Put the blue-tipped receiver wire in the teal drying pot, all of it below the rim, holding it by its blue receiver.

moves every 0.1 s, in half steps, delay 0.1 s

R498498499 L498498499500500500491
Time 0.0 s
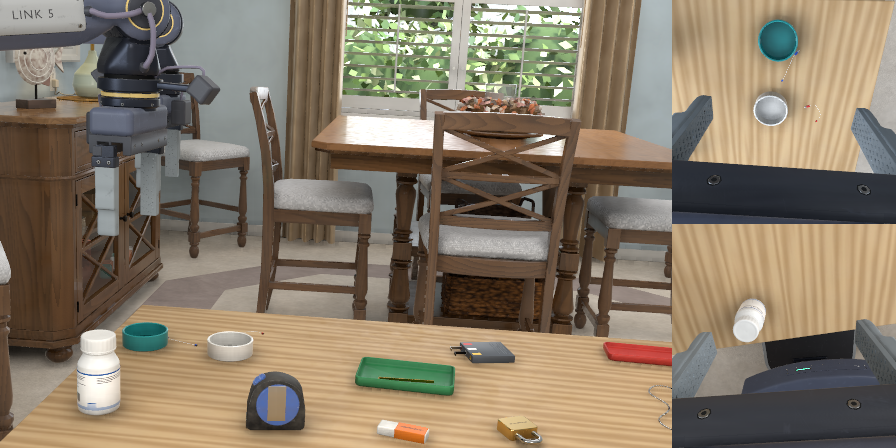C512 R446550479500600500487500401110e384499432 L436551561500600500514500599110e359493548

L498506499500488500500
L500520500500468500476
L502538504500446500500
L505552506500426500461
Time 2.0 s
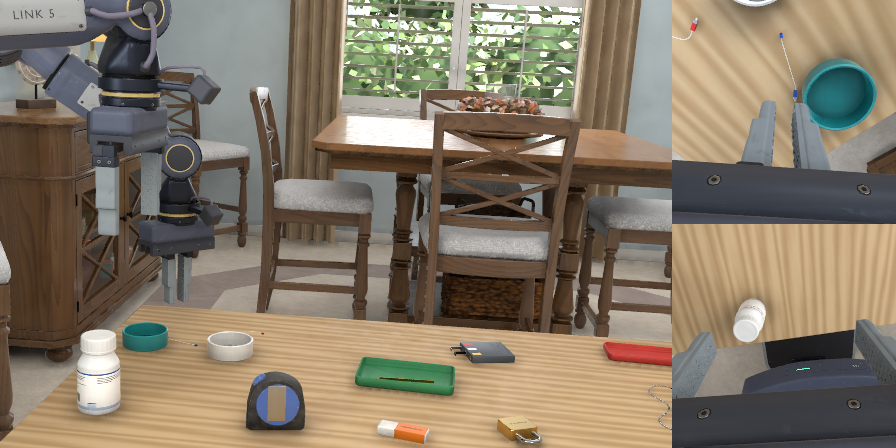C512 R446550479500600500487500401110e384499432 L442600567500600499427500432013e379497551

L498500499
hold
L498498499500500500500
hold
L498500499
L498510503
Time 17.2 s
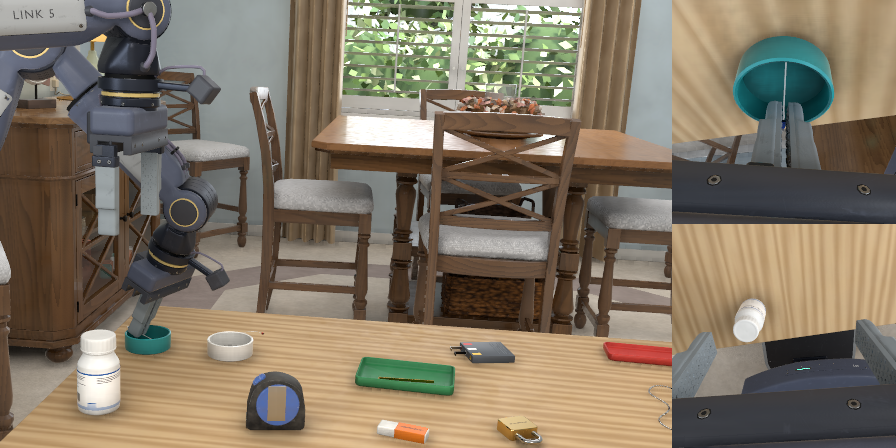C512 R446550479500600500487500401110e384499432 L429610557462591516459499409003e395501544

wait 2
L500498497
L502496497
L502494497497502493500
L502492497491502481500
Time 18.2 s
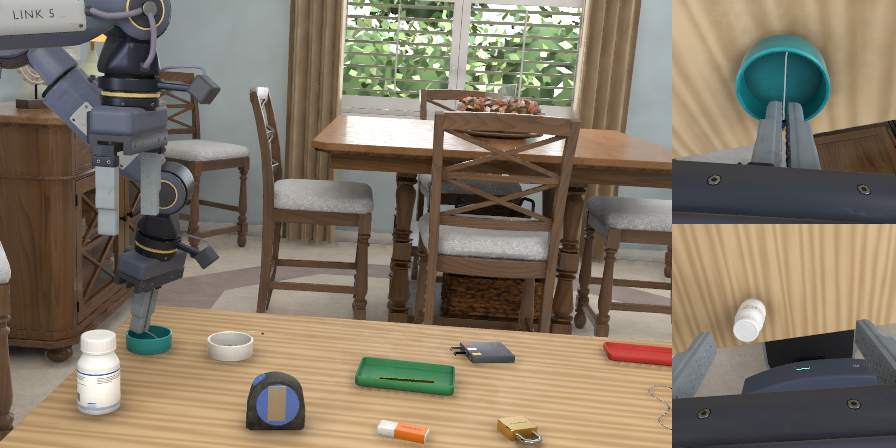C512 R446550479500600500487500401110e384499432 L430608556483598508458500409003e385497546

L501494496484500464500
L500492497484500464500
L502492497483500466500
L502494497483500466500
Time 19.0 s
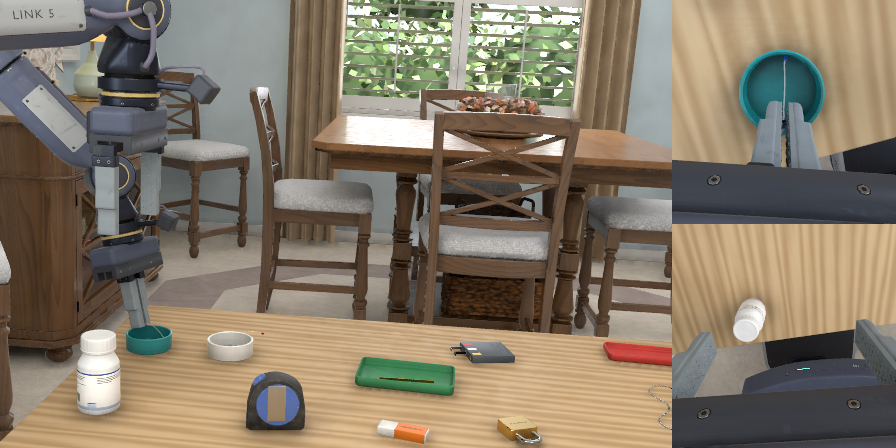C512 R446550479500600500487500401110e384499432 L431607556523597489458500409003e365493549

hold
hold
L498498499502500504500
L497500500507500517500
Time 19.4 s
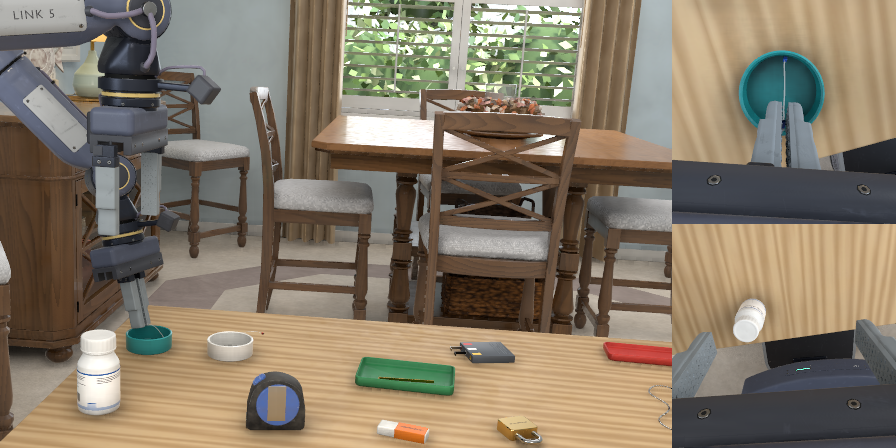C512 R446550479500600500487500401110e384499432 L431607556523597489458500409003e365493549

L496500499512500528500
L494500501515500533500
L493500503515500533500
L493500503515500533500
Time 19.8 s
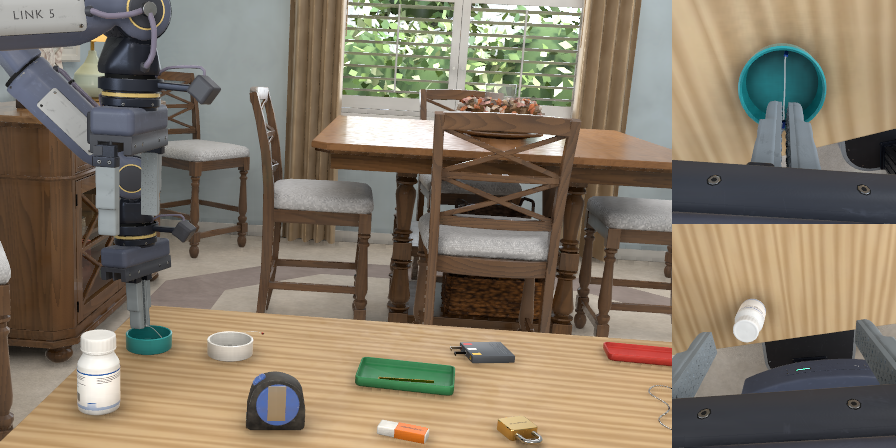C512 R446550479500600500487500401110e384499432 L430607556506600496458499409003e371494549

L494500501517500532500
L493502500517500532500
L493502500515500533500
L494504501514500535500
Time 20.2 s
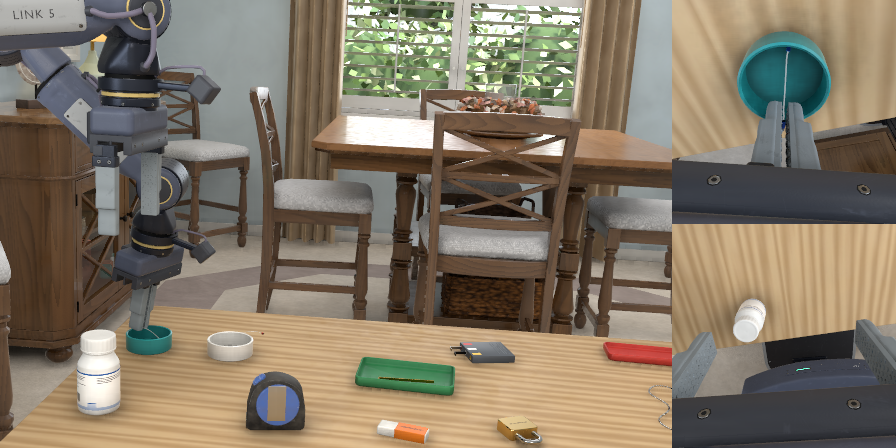C512 R446550479500600500487500401110e384499432 L429608557483598508458500409003e382497547

L497504500514500532500
L500504497513500527500e557524489
L501502496511500523500
L502500497507500515500
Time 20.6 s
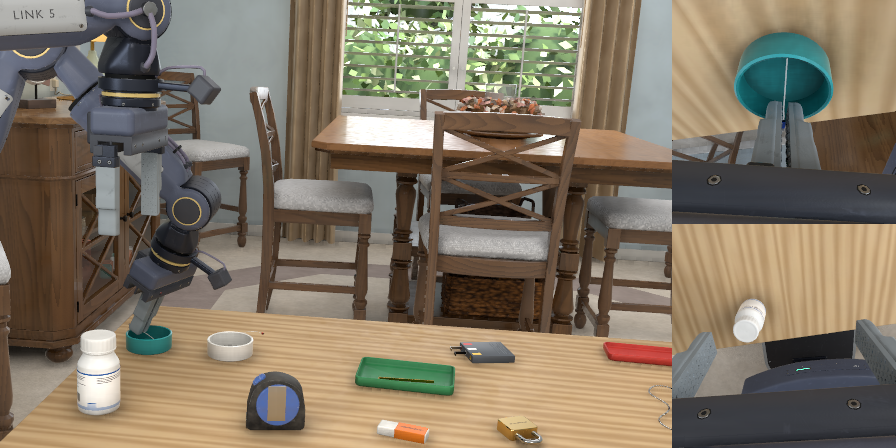C512 R446550479500600500487500401110e384499432 L429609557459589518458500409003e395501544

L505500496500500503500
L505498496497500488500
L502496497489500475500
L502494497486500468500
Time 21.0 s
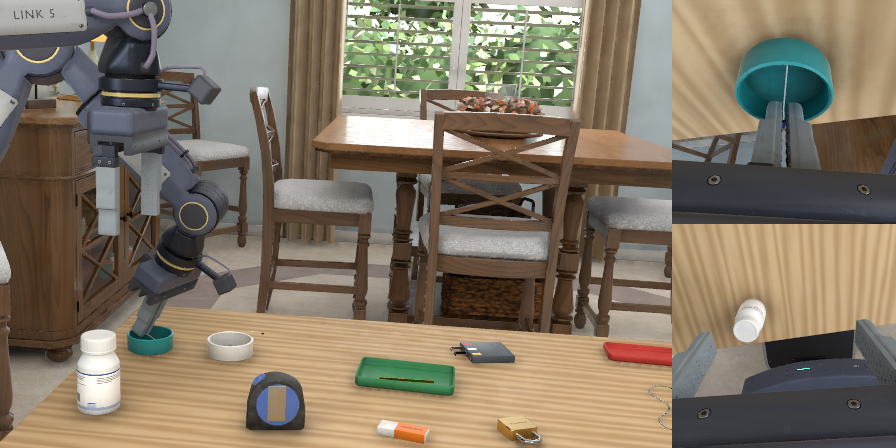C512 R446550479500600500487500401110e384499432 L430609556458589519458500409003e398503543

L502494497486500465500
L504494495484500464500
L502494497484500464500
L502494497484500464500
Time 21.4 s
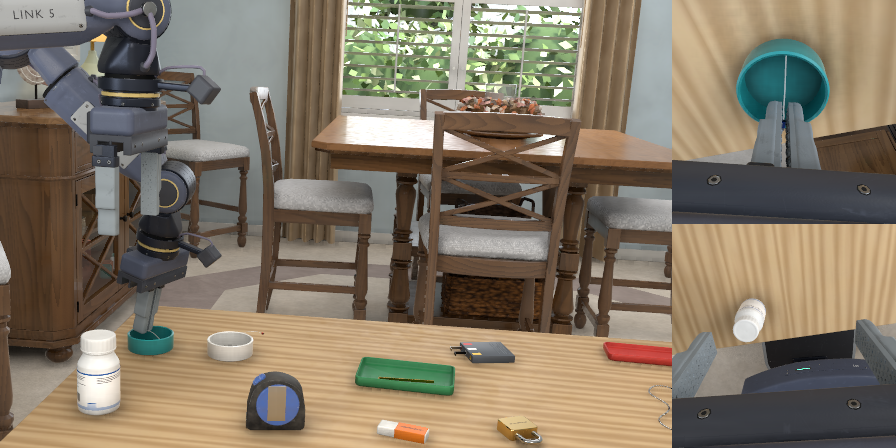C512 R446550479500600500487500401110e384499432 L431608556484598507458500409003e385497547

L502494497484500464500
L502494497483500466500
L500494497483500466500
L500494497488500472500
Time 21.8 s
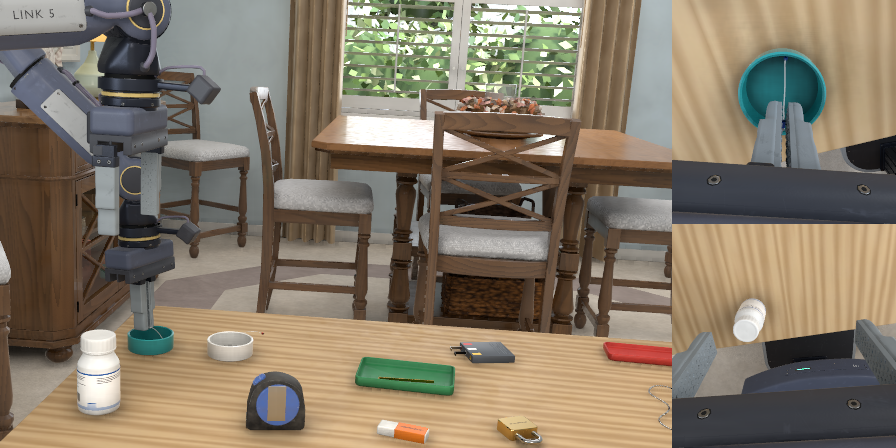C512 R446550479500600500487500401110e384499432 L432607555506600497458499409003e372495549

L500496500
L500498500498500496500
hold
hold
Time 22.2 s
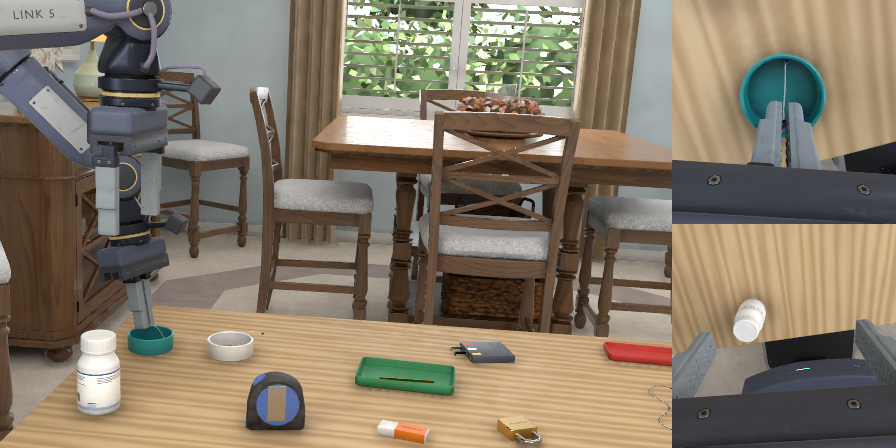C512 R446550479500600500487500401110e384499432 L432607555519598491458499409003e367494549

hold
hold
hold
L497500498498500496500
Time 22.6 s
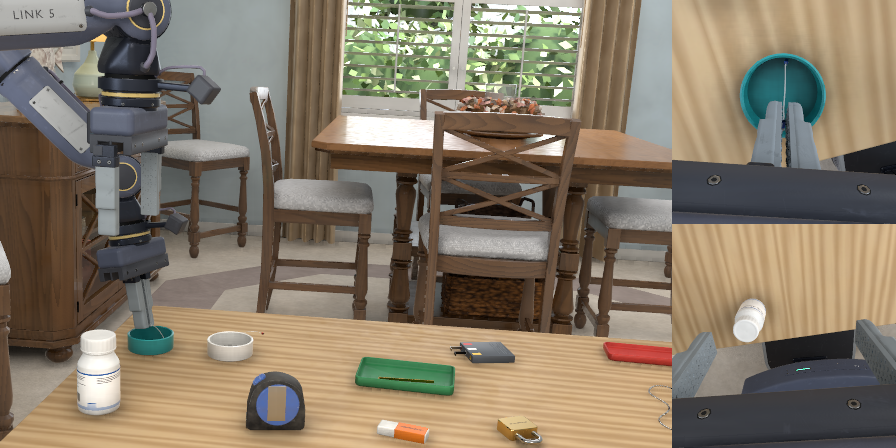C512 R446550479500600500487500401110e384499432 L432607555519598491458499409003e367494549

L497502498495500486500
L496504499493500483500
L496506502495500486500
L497508500499502494500
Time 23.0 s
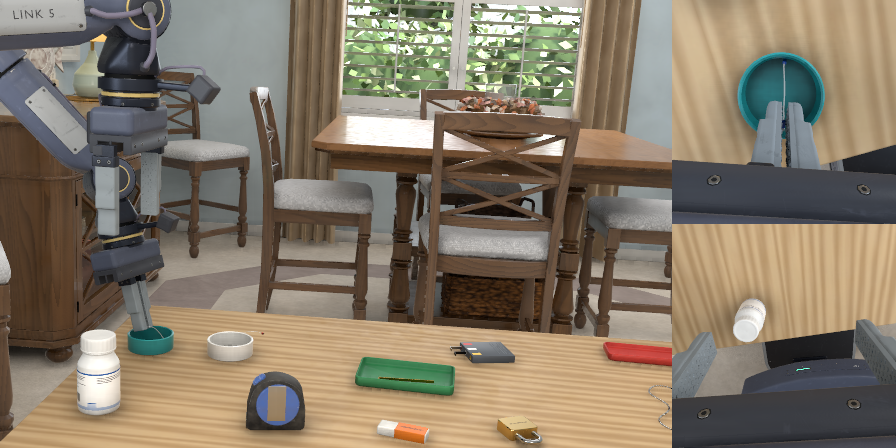C512 R446550479500600500487500401110e384499432 L432608555527596487458499409003e366494549

L497512498503504502500
L497512498504504508500
L498510499506504512500
L498510499508502513500
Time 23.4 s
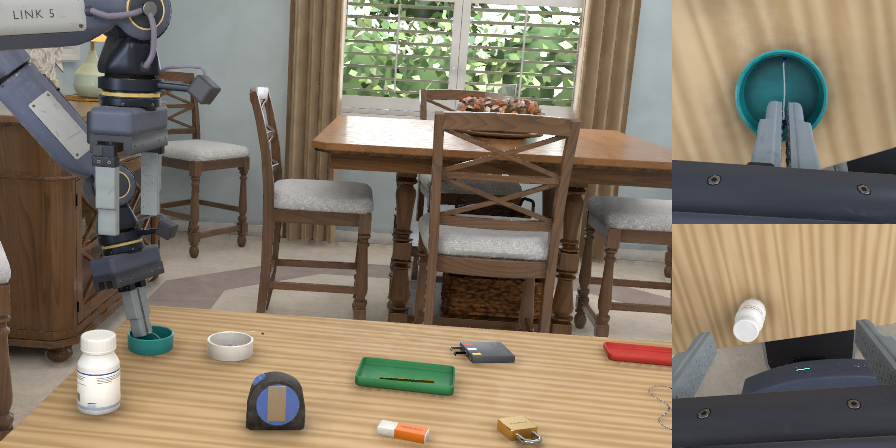C512 R446550479500600500487500401110e384499432 L432610555525596488456500410003e368494550

L500510500508502513500
L498506499
L498502499502502504500
hold
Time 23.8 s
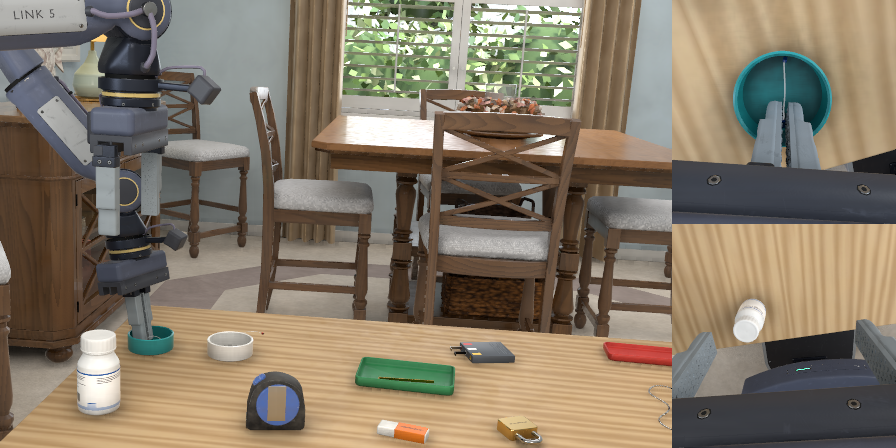C512 R446550479500600500487500401110e384499432 L432613555517598492455500411003e372495550

hold
hold
hold
L498498499501500498506
hold
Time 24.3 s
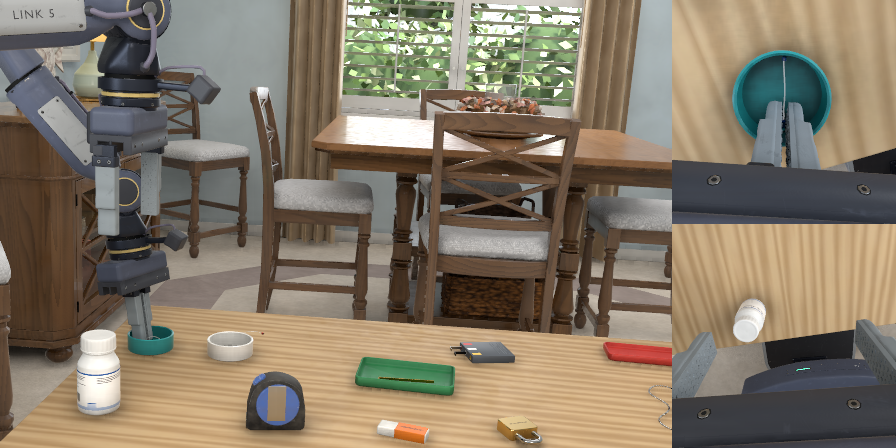C512 R446550479500600500487500401110e384499432 L432613555516598492454500411003e373495550

hold
hold
hold
hold
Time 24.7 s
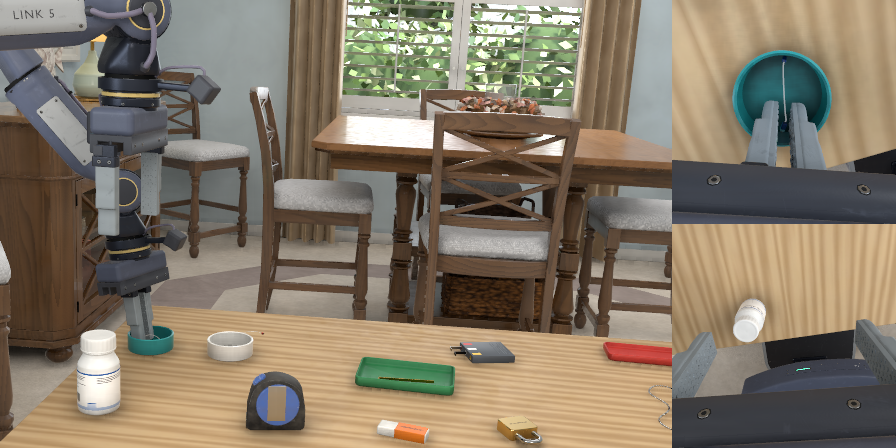C512 R446550479500600500487500401110e384499432 L432613555517598493454501411009e372495550

hold
L500488497503498510500
L500478497508496520500
L504472498510496524500
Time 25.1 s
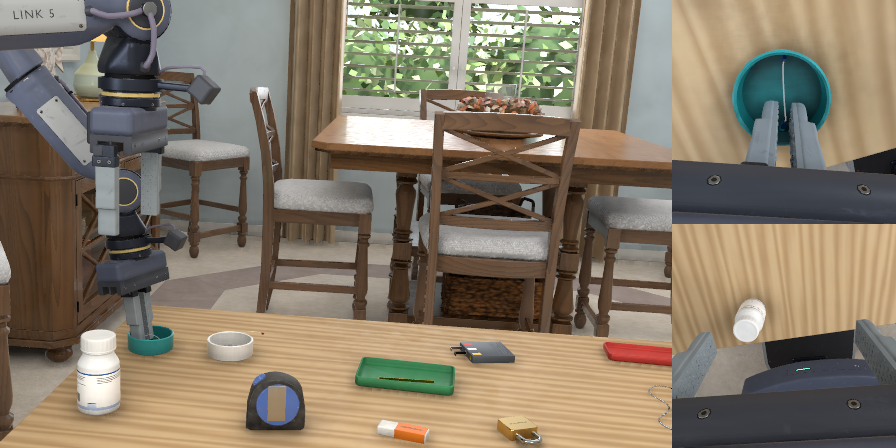C512 R446550479500600500487500401110e384499432 L432612555514599493455500411009e373495550

L506474499509494521497
L512482504506494512500
L516492509504492505500
L515500513
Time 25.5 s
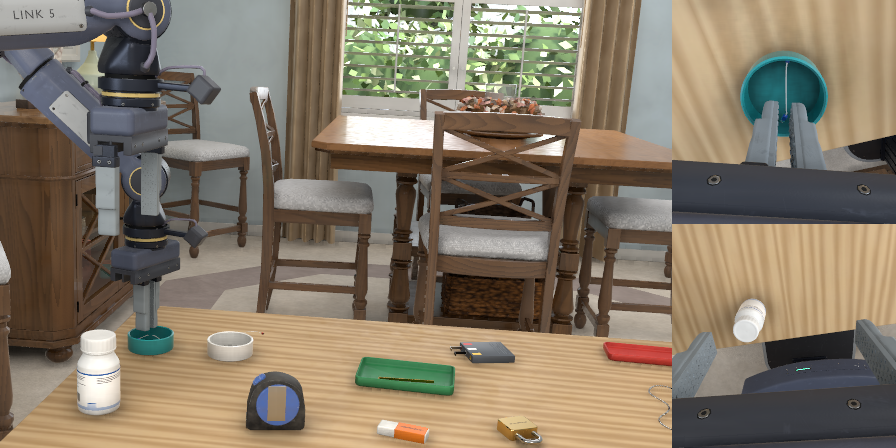C512 R446550479500600500487500401110e384499432 L433607555500600499458500409009e376495548

L512504511500496500497
L507504507
hold
hold
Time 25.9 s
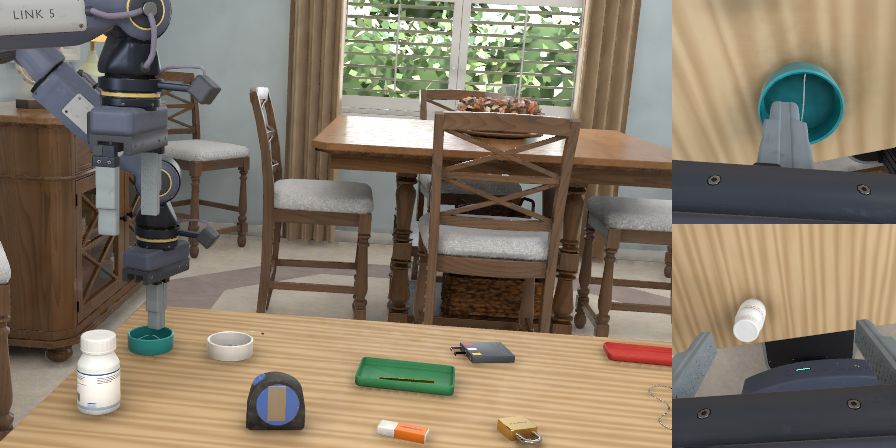C512 R446550479500600500487500401110e384499432 L436608558499600500461499408000e380496548

hold
L498500496
L498504496
L496508495
L495510494
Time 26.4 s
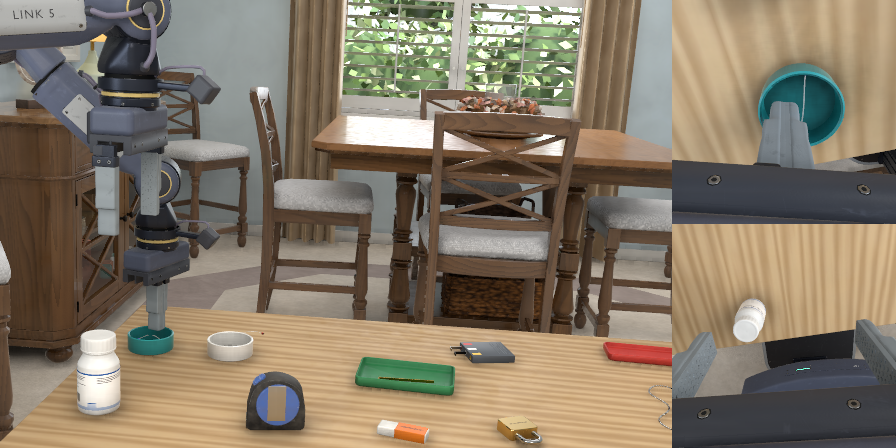C512 R446550479500600500487500401110e384499432 L436608558500600500461500408000e380496548

L496508492
L496504492
L494502491
L494502488
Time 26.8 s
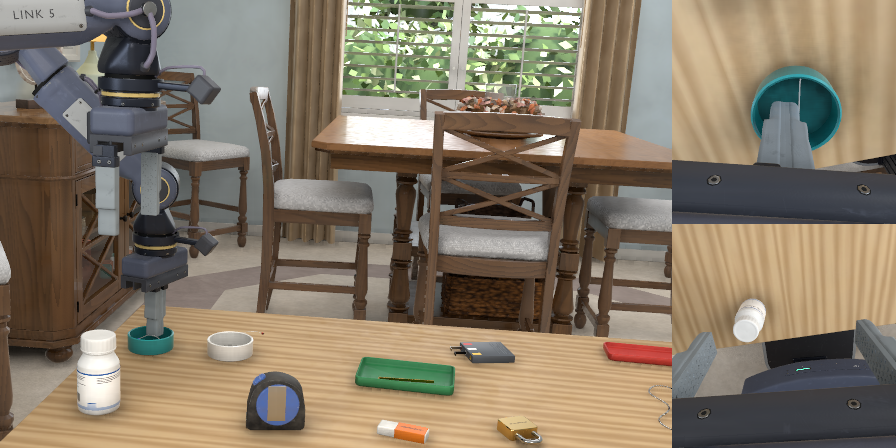C512 R446550479500600500487500401110e384499432 L436610557499600500461499408000e381497548

L495502489
L494504491
L494506491
L496506492
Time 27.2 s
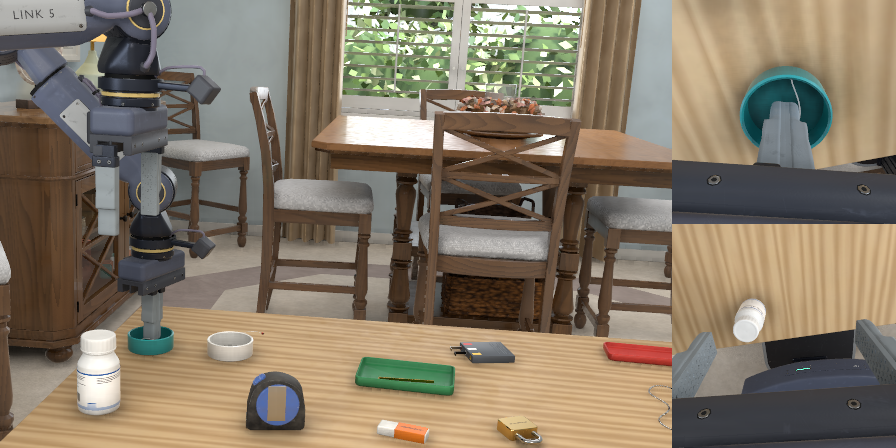C512 R446550479500600500487500401110e384499432 L435611555500600500461500408000e381496548

L496504495
L496504495
L496506495
hold
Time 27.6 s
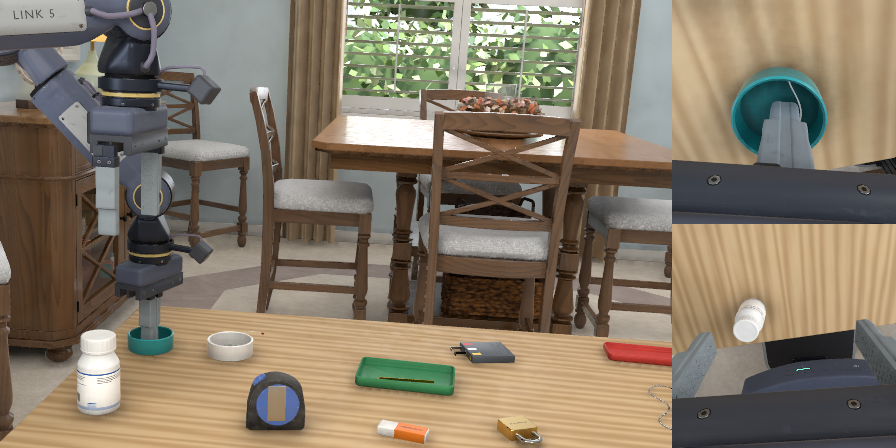C512 R446550479500600500487500401110e384499432 L434613554500600500461500408000e382497548

hold
hold
hold
hold
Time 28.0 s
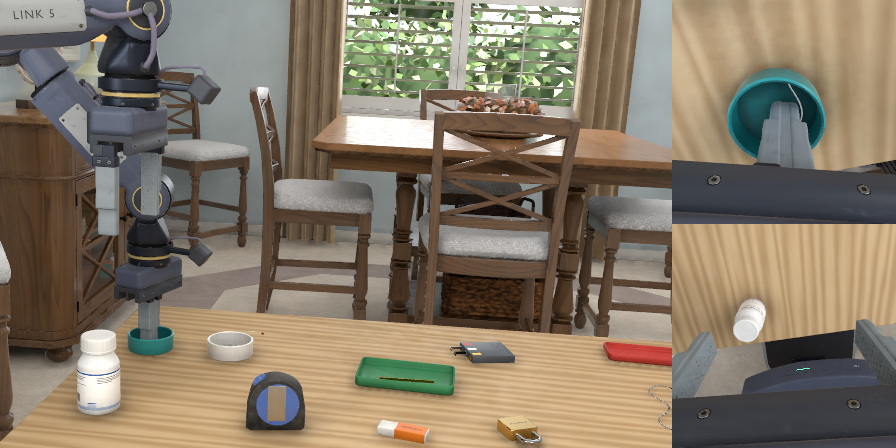C512 R446550479500600500487500401110e384499432 L434614553500600500461500408000e382497548

hold
hold
hold
hold
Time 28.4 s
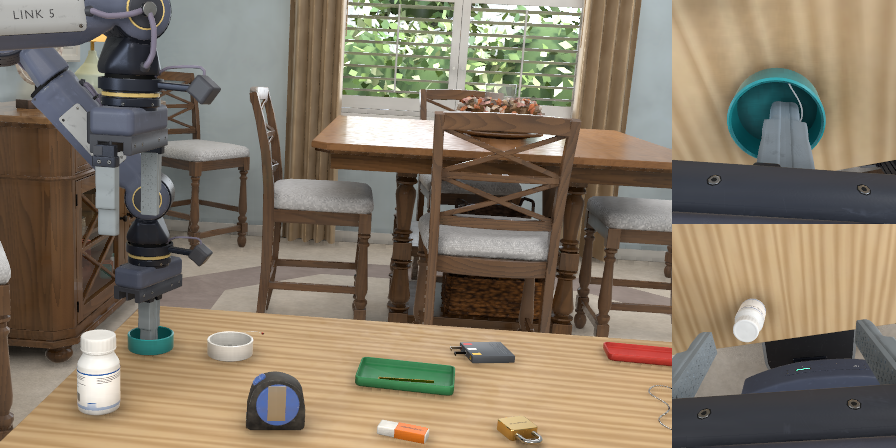C512 R446550479500600500487500401110e384499432 L434614553500600500461500408000e382497548

L500498503
L503496510
L503492512
L502484511
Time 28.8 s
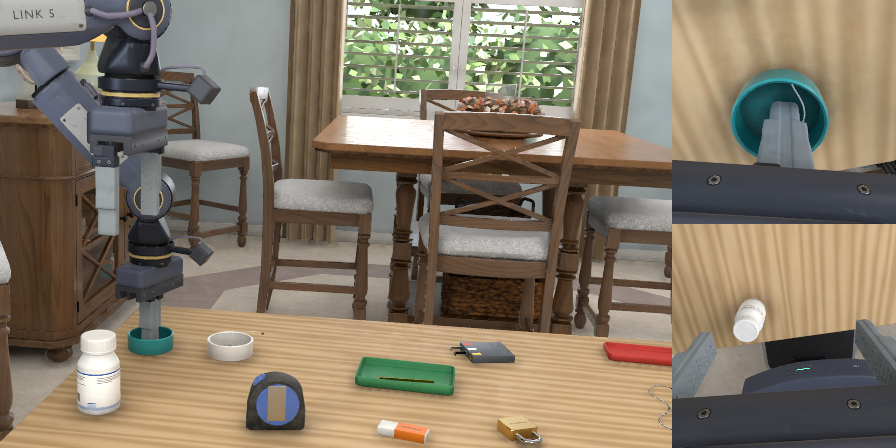C512 R446550479500600500487500401110e384499432 L435613554500600500461500408000e382497548

L500468507
L495450504500500500520
L482430502
L469420502500500500540
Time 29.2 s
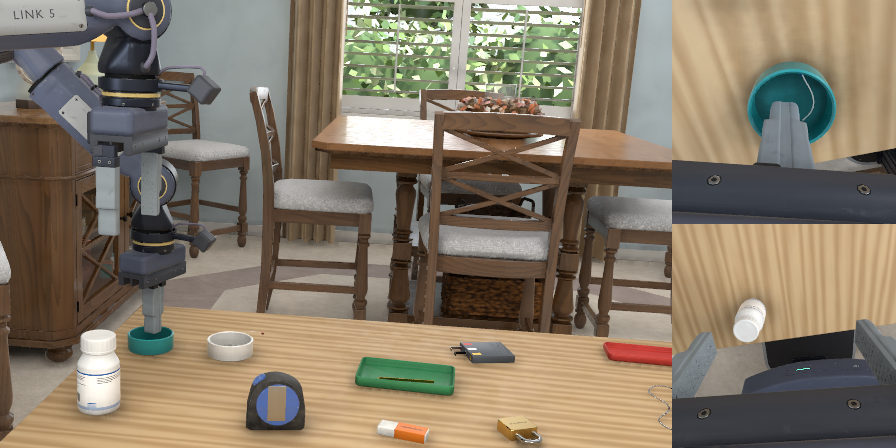C512 R446550479500600500487500401110e384499432 L435607556500600500461499408000e378496548

L463426503
L465442504
L479466502
L493488500
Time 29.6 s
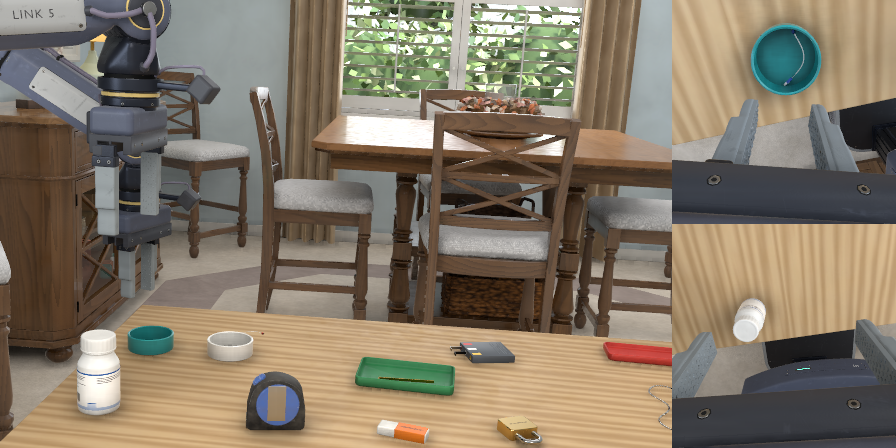C512 R446550479500600500487500401110e384499432 L428593557500600499461499408040e362493548

L498498499
hold
hold
hold
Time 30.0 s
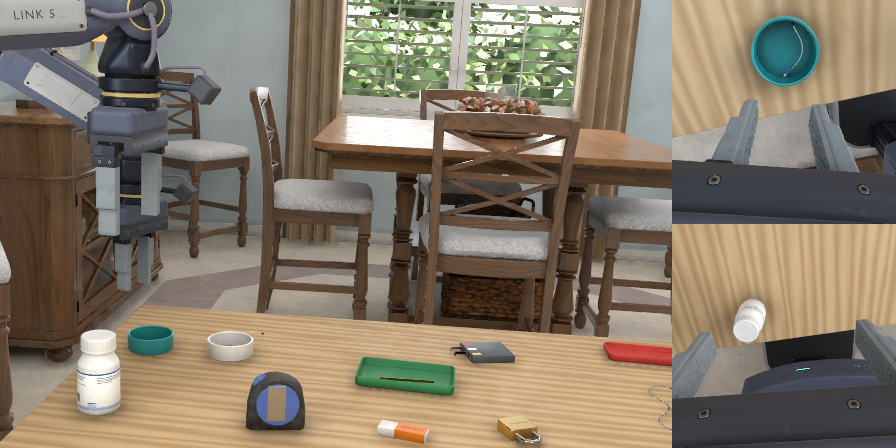C512 R446550479500600500487500401110e384499432 L428591557499600499461499408040e361493548

hold
hold
hold
hold
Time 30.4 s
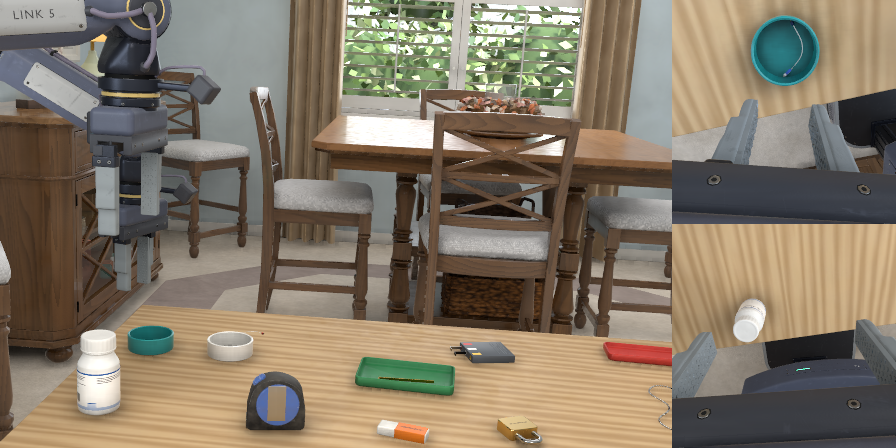C512 R446550479500600500487500401110e384499432 L428591557499600499461499408040e361493548

hold
hold
hold
hold
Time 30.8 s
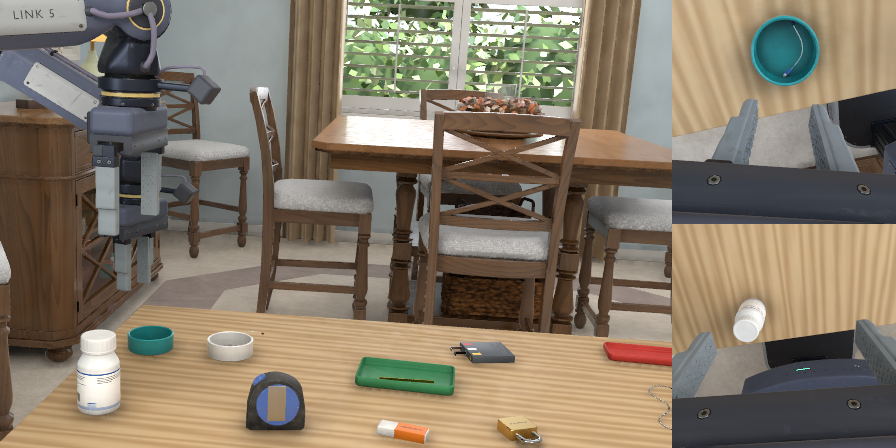C512 R446550479500600500487500401110e384499432 L428591557499600499461499408040e361493548

done
